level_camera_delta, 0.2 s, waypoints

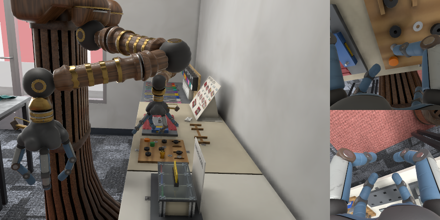R -326 446 728, 0 100 0, 93 0 37, 60, tips 0 -40 179, 40 0 179, 0 40 179, -40 0 179. L -17 573 1482, 0 100 1, 56 1 -83, 46, tips 0 37 168, 142 0 161, 0 -28 163, -146 0 157. Base. Camera 644, 2 29 96, 100 -5 0

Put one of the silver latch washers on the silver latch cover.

R500500500500500500499t500500500i500500501m500500501r500500501 L499509482499502500489t500490495i504500497m500501500r500500500 B500500500
